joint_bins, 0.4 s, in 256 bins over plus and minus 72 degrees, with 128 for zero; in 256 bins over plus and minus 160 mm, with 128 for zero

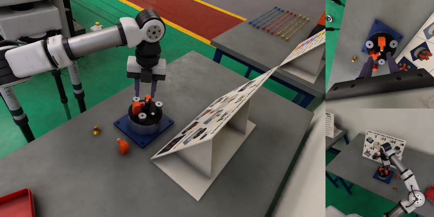R joints 37 118 -73 93 -61 104 -72, 690 135 1004, 0 0 -100, 69 72 0, 38. Torso joints 466. Base. Camera 1065 -232 1467, -44 55 -71, 70 70 12

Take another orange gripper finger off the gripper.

122 124 129 131 124 128 153 88 128 128 128 128
